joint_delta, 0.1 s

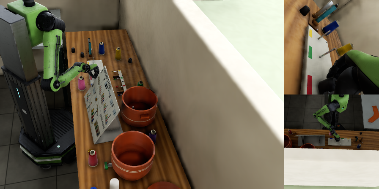R joints -39 21 125 -33 -6, 322 -243 44, 31 -26 -91, 91 37 21, 27, tips 15 26 124, 24 68 126, 6 67 126, -10 43 56. Torso joints 745. Camera -775 -1329 1316, 62 37 -69, 58 -81 9

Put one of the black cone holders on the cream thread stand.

R508538546444538508t500494500i500505500m500505500r500500501
